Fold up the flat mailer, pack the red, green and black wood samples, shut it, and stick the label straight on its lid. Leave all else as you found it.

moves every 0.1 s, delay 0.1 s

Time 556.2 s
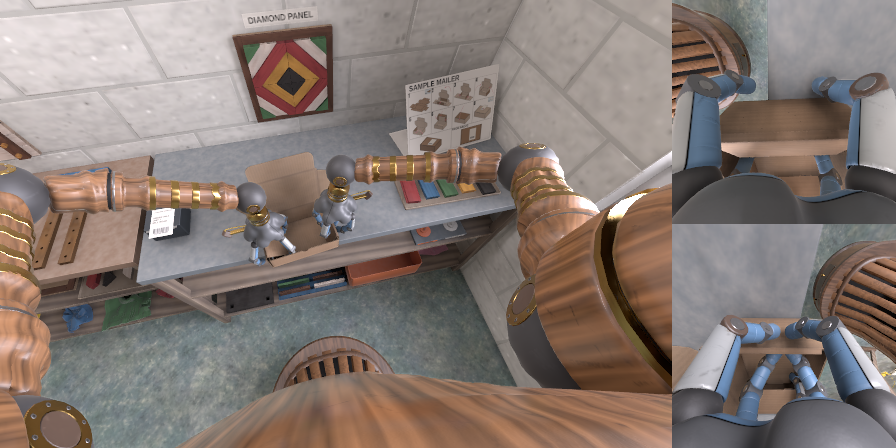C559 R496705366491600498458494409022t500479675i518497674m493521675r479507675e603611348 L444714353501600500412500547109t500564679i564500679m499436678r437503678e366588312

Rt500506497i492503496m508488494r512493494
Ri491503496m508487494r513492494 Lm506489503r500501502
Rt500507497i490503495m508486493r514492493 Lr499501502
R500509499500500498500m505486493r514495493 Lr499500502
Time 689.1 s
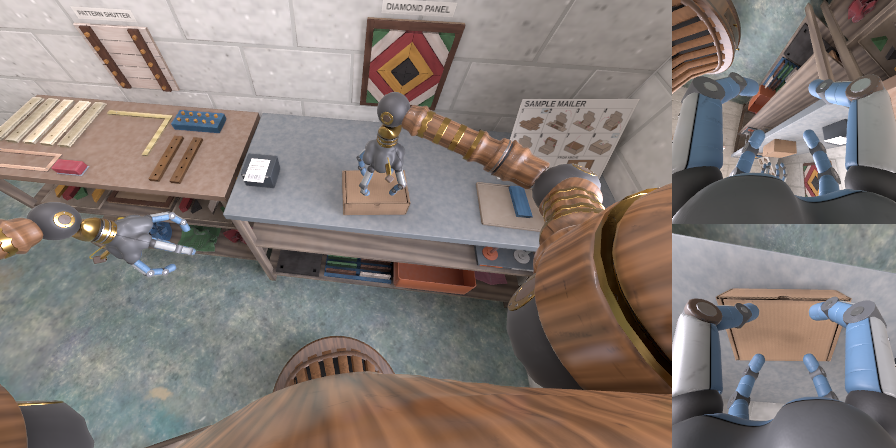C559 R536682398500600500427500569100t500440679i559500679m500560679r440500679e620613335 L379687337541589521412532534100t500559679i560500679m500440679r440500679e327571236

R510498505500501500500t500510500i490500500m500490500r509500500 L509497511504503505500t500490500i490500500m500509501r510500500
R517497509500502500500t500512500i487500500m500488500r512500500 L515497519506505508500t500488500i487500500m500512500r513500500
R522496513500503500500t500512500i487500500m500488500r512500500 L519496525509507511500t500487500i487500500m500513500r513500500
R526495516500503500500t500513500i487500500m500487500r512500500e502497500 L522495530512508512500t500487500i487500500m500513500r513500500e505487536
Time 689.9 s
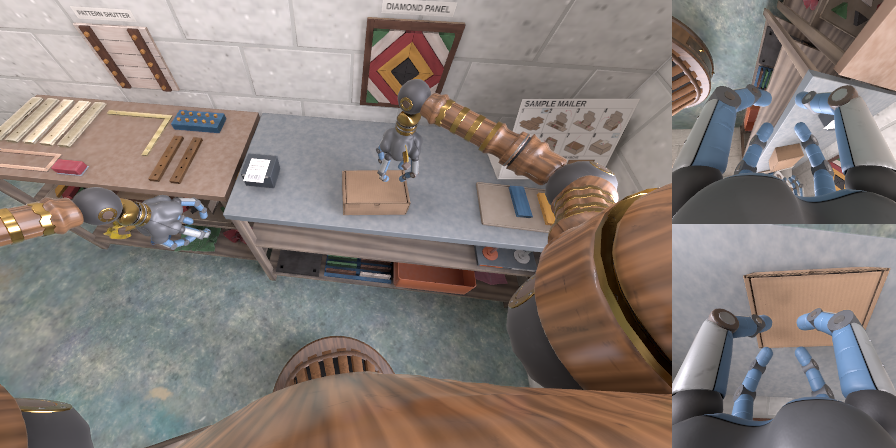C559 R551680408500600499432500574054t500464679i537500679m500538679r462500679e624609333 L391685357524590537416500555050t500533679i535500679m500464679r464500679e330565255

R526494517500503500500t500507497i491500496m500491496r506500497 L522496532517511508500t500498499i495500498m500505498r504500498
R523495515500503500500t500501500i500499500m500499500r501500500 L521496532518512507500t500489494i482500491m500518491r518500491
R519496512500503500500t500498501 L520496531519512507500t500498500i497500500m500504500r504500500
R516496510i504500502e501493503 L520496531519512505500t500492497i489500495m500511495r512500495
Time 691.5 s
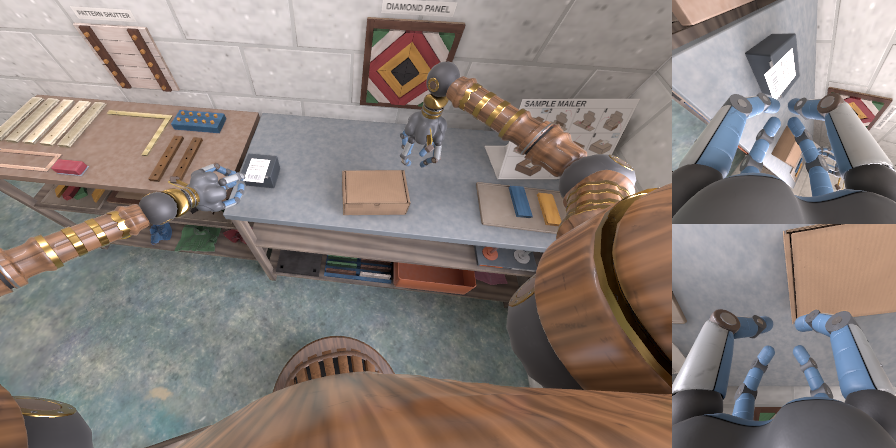C559 R570676420500600500438500579049t500465679i535500679m500534679r465500678e627605333 L415680396538554576454440566024t500522679i522500679m500479679r478500679e338600262

hold
R499499498 L499499499
R498499498 L498499498
R498499498 L498499498
hold
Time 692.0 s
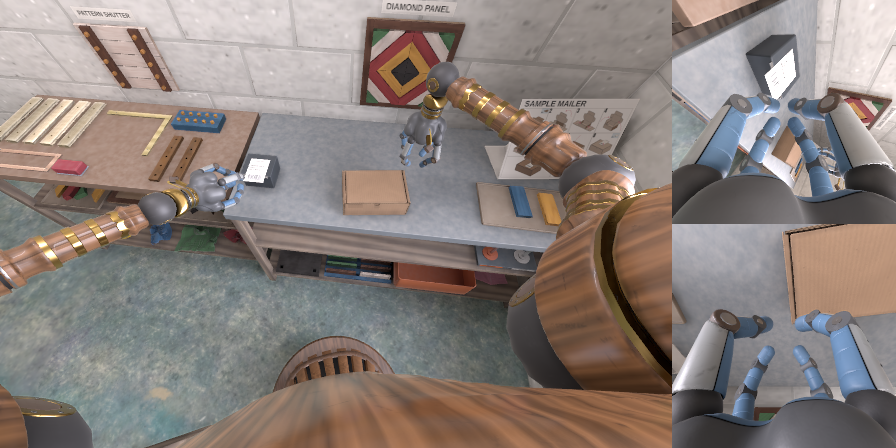C559 R569676420500600500438500579049t500465679i535500679m500534679r465500678e627605333 L414680396538554576454440565024t500522679i522500679m500478679r478500679e338600261

hold
L500506501504500498500
L501513502509500495500
L501519503512500494500
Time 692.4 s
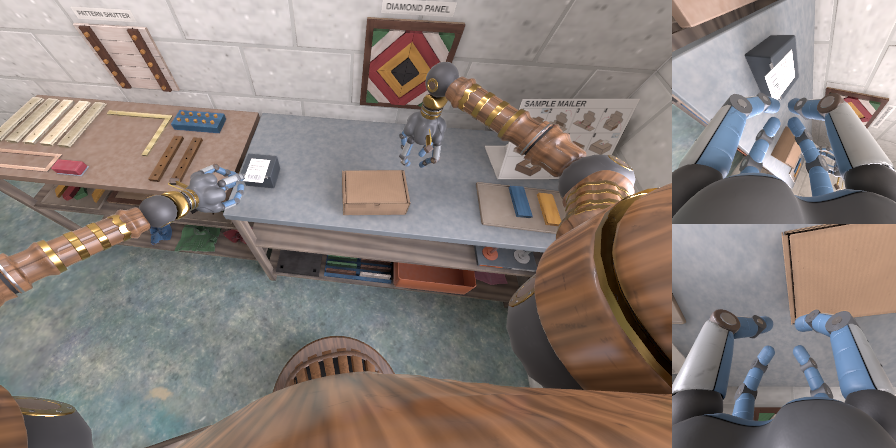C559 R569676420500600500438500579049t500465679i535500679m500534679r465500678e627605333 L414682397539550578453439563024t500522679i522500679m500478679r478500679e338603260

L501521504514500493500
L502523505515500492500
L503526507516500492500
L504525509516500492500e543552496
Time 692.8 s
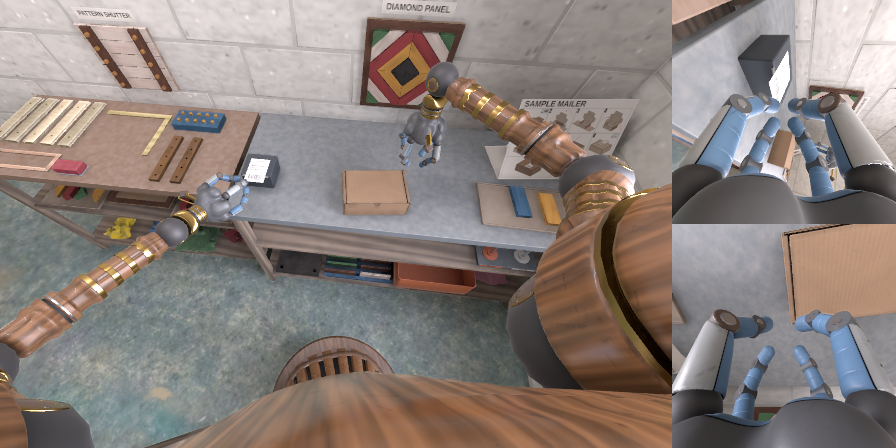C559 R569676420500600500438500579049t500465679i535500679m500534679r465500678e627605333 L415691400544528585446432550024t500522679i522500679m500478679r478500679e349628250

L507520513512500494500
L508513517508499497500
L509508517
L509504515501499499500
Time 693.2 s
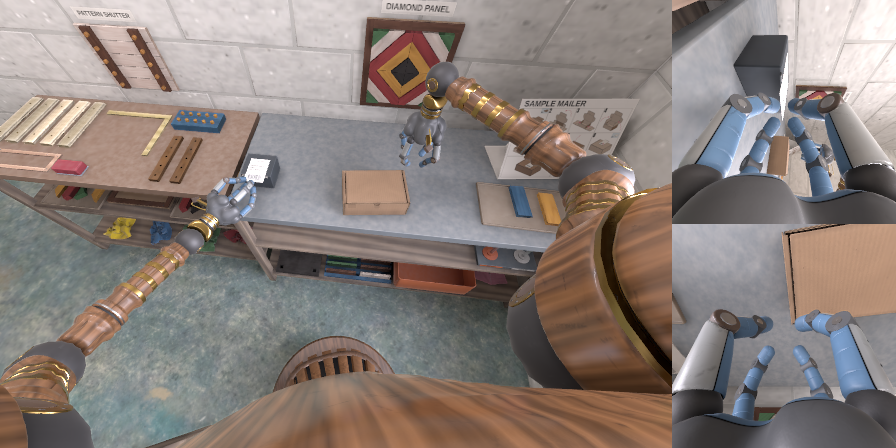C559 R569676420500600500438500579049t500465679i535500679m500534679r465500678e627605333 L418699407546511588441430539024t500522679i522500679m500478679r478500679e365645251

L506501511
L504499507t500496500i496500500m500504500r504500500
L501499503t500495500i495500500m500505500r505500500
L500499501t500495500i495500500m500506500r505500500
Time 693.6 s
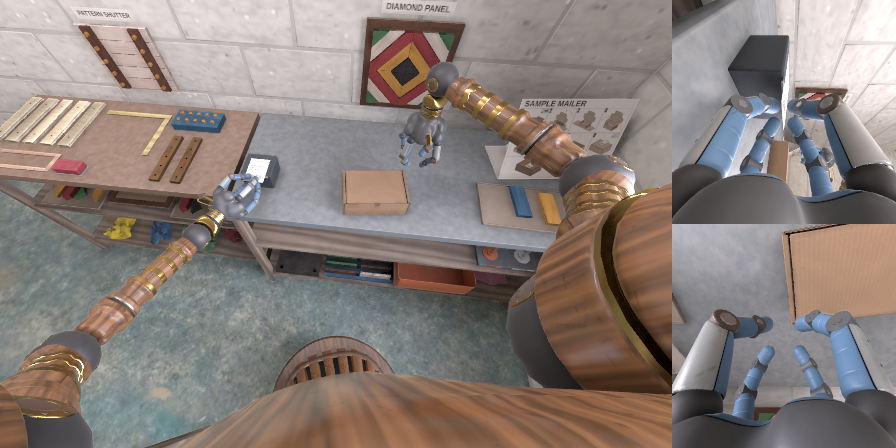C559 R569676420500600500438500579049t500465679i535500679m500534679r465500678e627605333 L421700411545510589440430539020t500520679i520500679m500480679r480500679e369647256

Lt500495500i495500500m500506500r506500500
Lt500495500i495500500m500506500r506500500
Lt500495500i495500500m500506499r506500499
Lt500495500i494500500m500507499r506500499
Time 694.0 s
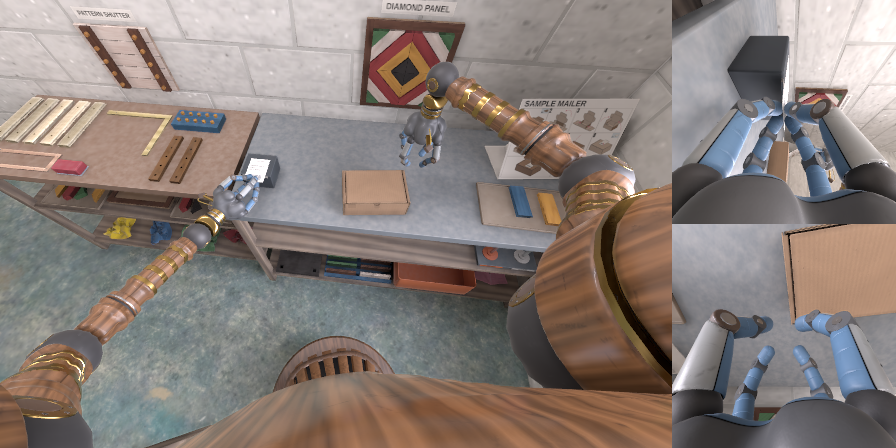C559 R569676420500600500438500579049t500465679i535500679m500534679r465500678e627605333 L421700412545510589440430539009t500514679i515500679m500486680r485500680e369647257

Lt500500499i494500499m500502499r502500499
Lt500496497i494500496m500507496r506500496
Lt500491495i488500492m500513492r513500492
Lt500487492i483500488m500519488r519500488
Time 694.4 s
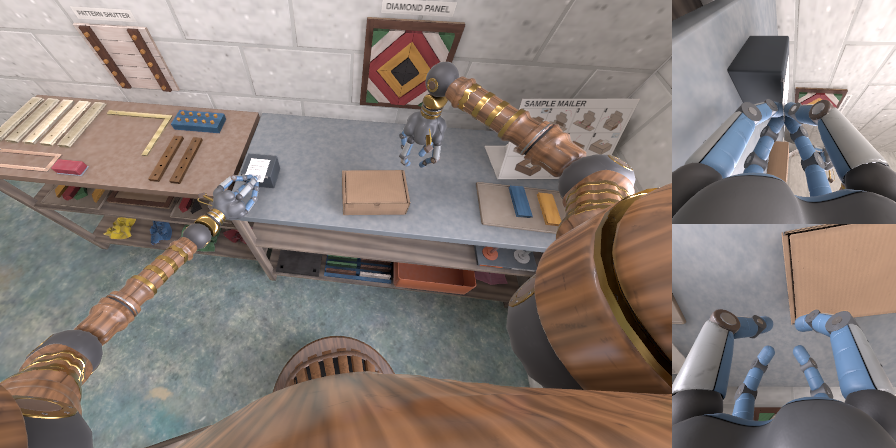C559 R569676420500600500438500579049t500465679i535500679m500534679r465500678e627605333 L421700412545510589440430539004t500512679i512500679m500488679r488500679e369647257

Lt500488493
hold
Li484500490r517500490
L499499499
hold
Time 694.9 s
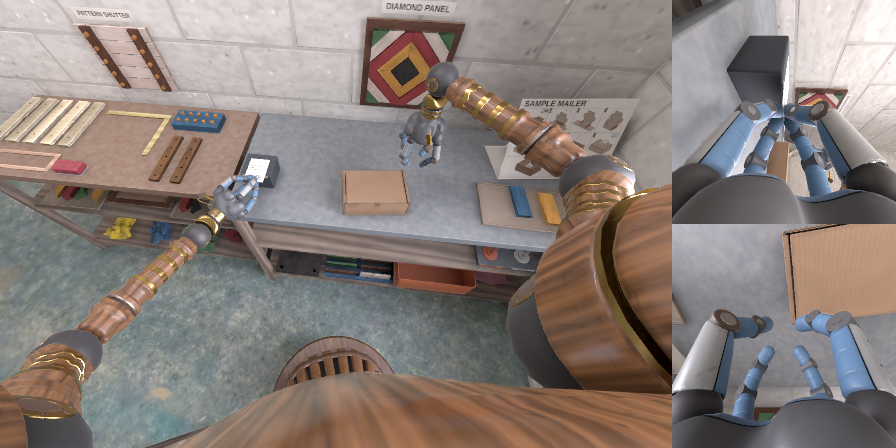C559 R569676420500600500438500579049t500465679i535500679m500534679r465500678e627605333 L421699412545510589440430539002t500511678i511500678m500489679r489500678e369647257

L500499500
hold
hold
hold
hold
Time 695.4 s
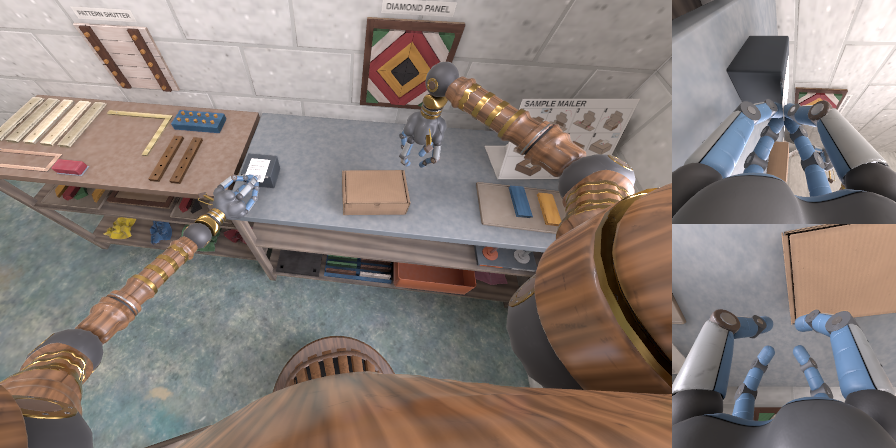C559 R569676420500600500438500579049t500465679i535500679m500534679r465500678e627605333 L421699412545510589440430539002t500511678i511500678m500489679r489500678e369647257

hold
L499500500
hold
hold
L499498500
